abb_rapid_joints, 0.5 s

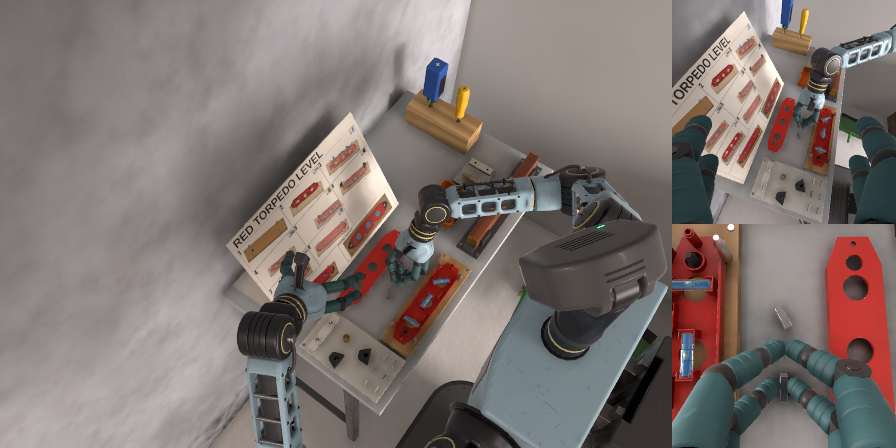R joints 17 47 -44 106 66 -68 37, 395 -144 826, 1 44 -90, 100 -1 1, 0, tips 19 -6 132, 19 8 132, -19 10 132, -19 -11 132. L joints 40 37 -17 122 -91 90 -103, 435 82 1181, 17 -76 -63, -96 -28 9, 112, tips 19 66 131, 19 -66 131, -19 -66 131, -19 66 131. Torso joints 769. Base. Camera 114 412 2204, 31 -37 -88, -80 -60 -3
T_ROB_R: MoveAbsJ [17.2,46.9,-43.9,105.5,65.7,-68.0,36.7], vmax, fine, tool0;
T_ROB_R: g_MoveTo 0.0;
T_ROB_R: Set_thumb [18.6,-5.9,131.7];
T_ROB_R: Set_index [18.6,7.9,131.8];
T_ROB_R: Set_middle [-18.6,10.0,132.2];
T_ROB_R: Set_ring [-18.6,-10.6,132.1];
T_ROB_L: MoveAbsJ [40.2,36.6,-16.5,121.8,-91.2,90.4,-102.6], vmax, fine, tool0;
T_ROB_L: g_MoveTo 111.7;
T_ROB_L: Set_thumb [18.6,66.1,131.0];
T_ROB_L: Set_index [18.6,-66.2,131.0];
T_ROB_L: Set_middle [-18.6,-66.2,131.0];
T_ROB_L: Set_ring [-18.6,66.2,131.0];
Set_torso [769.3];
Set_base [0.0,0.0,0.0];

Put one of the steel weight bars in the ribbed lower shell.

T_ROB_R: MoveAbsJ [19.1,48.6,-43.4,111.0,66.4,-74.3,42.5], vmax, fine, tool0;
T_ROB_R: Set_thumb [18.6,-3.9,129.7];
T_ROB_R: Set_index [18.6,3.9,128.8];
T_ROB_R: Set_middle [-18.6,2.0,129.2];
T_ROB_R: Set_ring [-18.6,-2.6,129.1];
Set_base [-0.1,0.2,0.0];
